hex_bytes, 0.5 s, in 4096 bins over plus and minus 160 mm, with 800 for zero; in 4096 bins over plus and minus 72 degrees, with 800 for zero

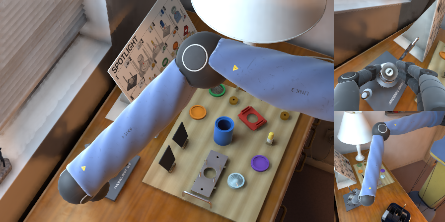R -209 1384 821, -4 70 72, 96 -17 22, 38, tips 0 -31 177, 15 26 177, -15 32 178. Base. Camera 2222, -1 81 58, 100 1 0

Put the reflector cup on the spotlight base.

7F2804809800800800BC88007AC80C80081480280087A816800800800
